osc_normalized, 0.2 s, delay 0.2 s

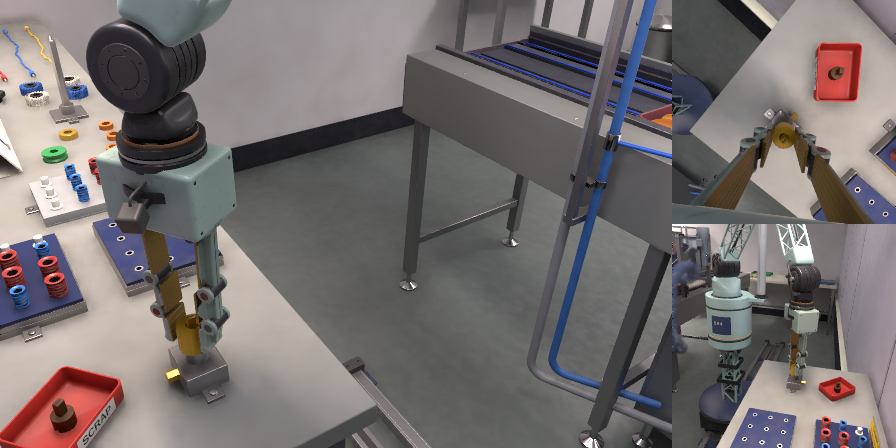R 613 532 85, 0 0 -100, 83 56 0, 39. Camera 37 687 601, 71 -45 -54, -54 -84 1

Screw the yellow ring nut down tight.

[0.000, 0.000, 0.000, 0.000, -0.001, -0.491, 0.66]
